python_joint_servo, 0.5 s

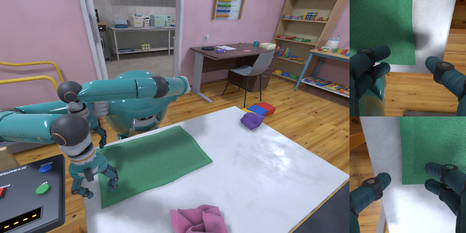R joints 139 88 -77 100 110 -100 -44, 540 -291 810, 0 5 -100, 3 100 5, 41, tips 0 -30 146, 12 29 147, -12 29 147. L joints 163 -7 -75 50 -66 98 2, 330 -286 810, 0 5 -100, -3 -100 -5, 43, tips 0 31 145, 12 -29 147, -12 -30 147. Torso joints 176. Base. Camera 903 -248 1279, -72 42 -55, 48 88 3
right.servo_j([2.424, 1.541, -1.351, 1.739, 1.914, -1.744, -0.765])
right.gripper.move(0.041)
right.move_thumb(0.000, -0.030, 0.146)
right.move_index(0.012, 0.029, 0.147)
right.move_middle(-0.012, 0.029, 0.147)
left.servo_j([2.843, -0.127, -1.308, 0.869, -1.147, 1.714, 0.031])
left.gripper.move(0.043)
left.move_thumb(0.000, 0.031, 0.145)
left.move_index(0.012, -0.029, 0.147)
left.move_middle(-0.012, -0.030, 0.147)
torso.move(0.176)
base.move(0.000, 0.000, 0.000)

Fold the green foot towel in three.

right.servo_j([2.349, 1.545, -1.362, 1.780, 1.879, -1.662, -0.758])
right.gripper.move(0.024)
right.move_thumb(0.000, -0.020, 0.146)
right.move_index(0.012, 0.019, 0.147)
right.move_middle(-0.012, 0.020, 0.147)
left.servo_j([2.777, -0.122, -1.349, 0.941, -1.179, 1.652, 0.061])
left.gripper.move(0.026)
left.move_thumb(0.000, 0.021, 0.145)
left.move_index(0.012, -0.020, 0.147)
left.move_middle(-0.012, -0.020, 0.147)
